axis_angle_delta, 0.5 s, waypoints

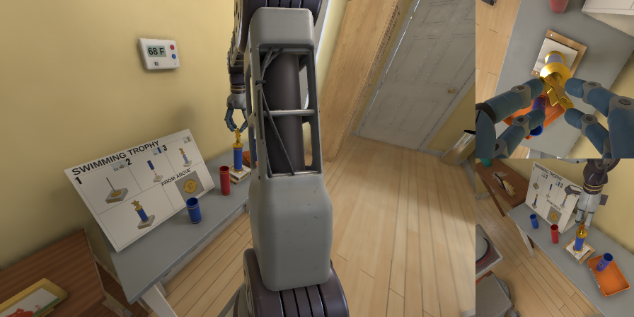R 749 -374 269, 0 0 -100, 91 41 0, 21, tips 19 -19 146, 18 18 147, -18 18 146, -18 -19 147. Camera 292 124 544, 57 -62 -55, -74 -68 0

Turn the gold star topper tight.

position: 0.0 0.0 -1.6; rotation: 0.00 -0.01 1.00 43.2; gripper: 2.1; thumb: 0.0 0.1 0.0; index: 0.0 0.0 0.0; middle: 0.0 0.0 -0.1; ring: 0.0 0.0 0.1
